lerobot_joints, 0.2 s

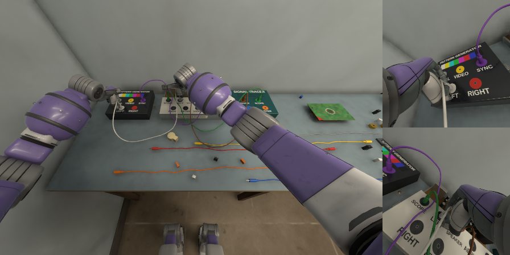R joints 80 -2 -54 54 20 -60 35, 664 57 871, 5 1 -100, 98 21 5, 0, tips 17 35 105, 19 54 107, 7 44 71, -10 40 63. L joints 58 44 -30 85 28 -66 40, 605 361 870, 5 1 -100, -94 -32 -5, 0, tips 17 -34 107, 20 -54 106, 7 -43 69, -10 -41 61. Torso joints 451. Base. Head 0 55. Camera 150 0 1325, 57 0 -82, 0 -100 0
{"right_j1.pos": 80.0, "right_j2.pos": -1.6, "right_j3.pos": -53.6, "right_j4.pos": 53.9, "right_j5.pos": 19.8, "right_j6.pos": -60.4, "right_j7.pos": 34.9, "right_grip.pos": 0, "right_thumb_x.pos": 17.3, "right_thumb_y.pos": 35.1, "right_thumb_z.pos": 105.4, "right_index_x.pos": 18.9, "right_index_y.pos": 54.4, "right_index_z.pos": 107.1, "right_middle_x.pos": 6.5, "right_middle_y.pos": 43.8, "right_middle_z.pos": 71.3, "right_ring_x.pos": -9.8, "right_ring_y.pos": 40.2, "right_ring_z.pos": 63.3, "left_j1.pos": 57.9, "left_j2.pos": 44.5, "left_j3.pos": -30.1, "left_j4.pos": 84.5, "left_j5.pos": 28.0, "left_j6.pos": -65.8, "left_j7.pos": 39.6, "left_grip.pos": 0, "left_thumb_x.pos": 17.4, "left_thumb_y.pos": -34.4, "left_thumb_z.pos": 106.7, "left_index_x.pos": 19.8, "left_index_y.pos": -54.5, "left_index_z.pos": 106.3, "left_middle_x.pos": 6.5, "left_middle_y.pos": -43.3, "left_middle_z.pos": 68.8, "left_ring_x.pos": -9.8, "left_ring_y.pos": -40.7, "left_ring_z.pos": 61.2, "t1.pos": 450.6, "forward.pos": 0.0, "left.pos": 0.0, "turn_left.pos": 0.0, "pan.pos": 0.1, "tilt.pos": 55.0}

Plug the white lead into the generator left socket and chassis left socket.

{"right_j1.pos": 80.1, "right_j2.pos": -1.5, "right_j3.pos": -53.6, "right_j4.pos": 54.2, "right_j5.pos": 19.8, "right_j6.pos": -60.9, "right_j7.pos": 34.9, "right_grip.pos": 0, "right_thumb_x.pos": 18.3, "right_thumb_y.pos": 37.1, "right_thumb_z.pos": 104.4, "right_index_x.pos": 19.9, "right_index_y.pos": 49.4, "right_index_z.pos": 106.1, "right_middle_x.pos": 6.4, "right_middle_y.pos": 43.8, "right_middle_z.pos": 71.6, "right_ring_x.pos": -9.9, "right_ring_y.pos": 40.2, "right_ring_z.pos": 63.7, "left_j1.pos": 57.8, "left_j2.pos": 44.6, "left_j3.pos": -30.1, "left_j4.pos": 85.1, "left_j5.pos": 28.0, "left_j6.pos": -66.3, "left_j7.pos": 39.7, "left_grip.pos": 1, "left_thumb_x.pos": 18.4, "left_thumb_y.pos": -47.4, "left_thumb_z.pos": 99.7, "left_index_x.pos": 20.8, "left_index_y.pos": -43.5, "left_index_z.pos": 101.3, "left_middle_x.pos": 6.5, "left_middle_y.pos": -43.3, "left_middle_z.pos": 68.1, "left_ring_x.pos": -9.8, "left_ring_y.pos": -41.7, "left_ring_z.pos": 60.2, "t1.pos": 450.6, "forward.pos": 0.1, "left.pos": 0.0, "turn_left.pos": 0.0, "pan.pos": 0.1, "tilt.pos": 55.0}
